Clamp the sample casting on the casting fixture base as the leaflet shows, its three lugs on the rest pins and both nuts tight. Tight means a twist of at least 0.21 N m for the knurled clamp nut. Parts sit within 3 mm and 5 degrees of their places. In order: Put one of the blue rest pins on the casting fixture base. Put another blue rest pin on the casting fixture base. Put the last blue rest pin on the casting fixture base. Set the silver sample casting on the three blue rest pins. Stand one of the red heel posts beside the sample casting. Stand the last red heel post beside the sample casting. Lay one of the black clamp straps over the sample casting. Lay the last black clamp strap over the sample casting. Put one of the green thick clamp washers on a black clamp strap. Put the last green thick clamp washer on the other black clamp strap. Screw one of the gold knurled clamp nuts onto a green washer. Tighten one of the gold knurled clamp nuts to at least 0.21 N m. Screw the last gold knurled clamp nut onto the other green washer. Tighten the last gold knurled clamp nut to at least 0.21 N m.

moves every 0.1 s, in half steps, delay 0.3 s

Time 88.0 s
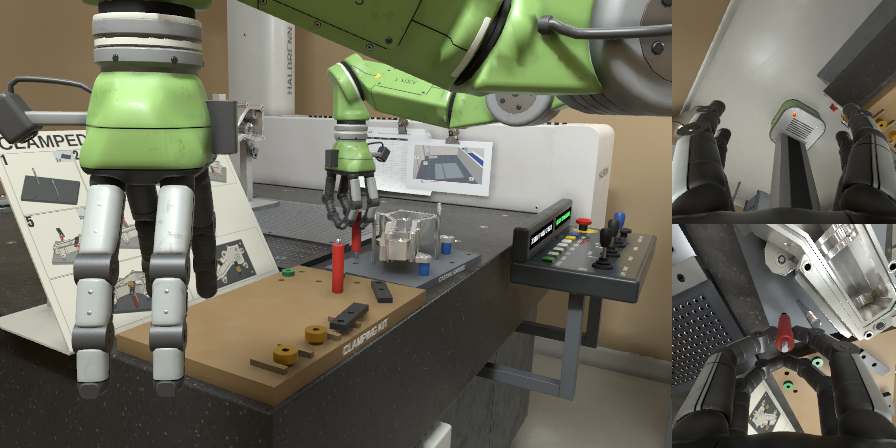C512 R506550511500600500563500422011t519488646i518515646m482504643r482494643e569492466 L473530337500600500491500600126t518574647i518426647m482426647r482574647e548486345

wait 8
R503500497
R503502497
R501504497
R502508499
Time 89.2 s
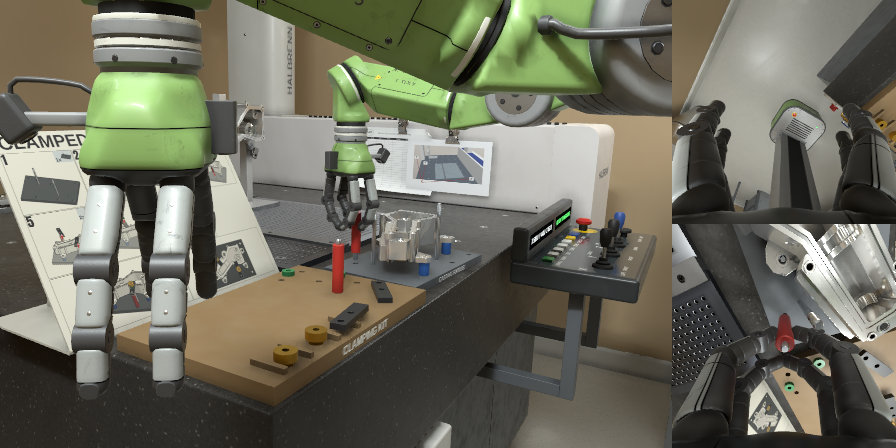C512 R506551511500600500563500422011t519488646i518515646m482504643r482494643e569492466 L473530336500600500491500600126t518574647i518426647m482426647r482574647e548486345

R502510499
R503510501
R502508499
R502508499
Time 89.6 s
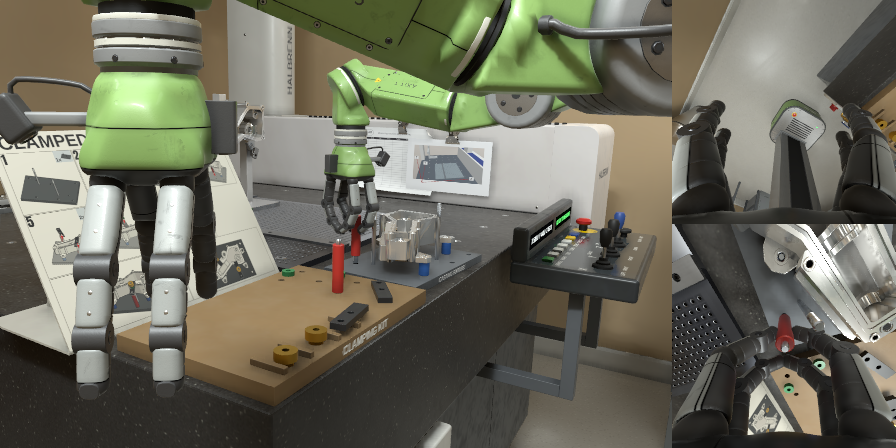C512 R506552510500600500563500422011t519488646i518515646m482504643r482494643e569492466 L473530336500600500491500600126t518574647i518426647m482426647r482574647e548486345

R502510499
R504510498
R504506498
R502502499
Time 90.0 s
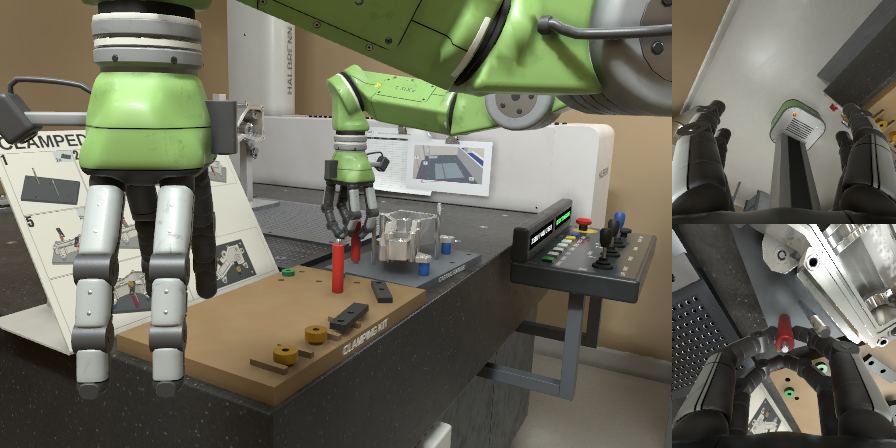C512 R506555511500600500563500422011t519488646i518515646m482504643r482494643e569493466 L473530337500600500491500600126t518574647i518426647m482426647r482574647e548486345

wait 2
Rt500511495i500483493m500488494r500512494
R502500499t499500500i500499500m500499500r500501500
Rt500499500i500501500m500501500r500499500
Rt500499500i500501500m500501500r500499500
